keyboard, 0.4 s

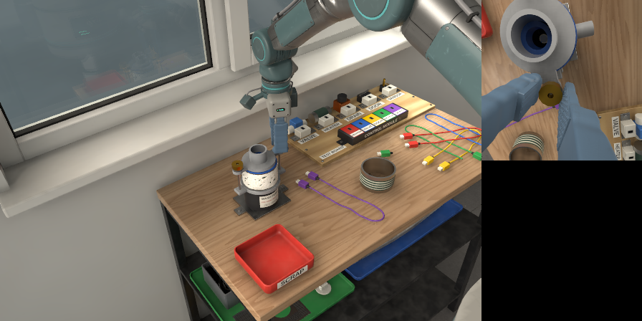R 42 634 887, 1 100 0, -8 0 100, 25. Camera 783, -5 61 79, 100 8 0

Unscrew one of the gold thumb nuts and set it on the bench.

> a9 s7 q50 x25
